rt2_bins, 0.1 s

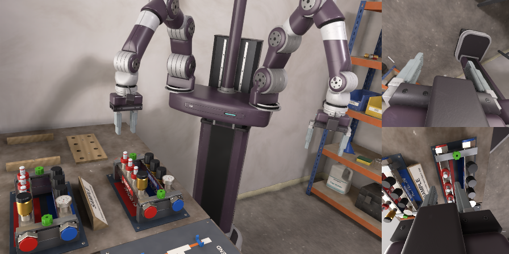R 451 -214 217, 0 0 -100, -77 64 0, 40. L 242 417 226, 0 0 -100, 0 -100 0, 94. Base. Camera 1235 276 600, -88 -30 -36, -35 93 10

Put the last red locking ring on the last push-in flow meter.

1 128 128 128 128 128 128 146 128 128 128 128 128 128 0 128 128 128
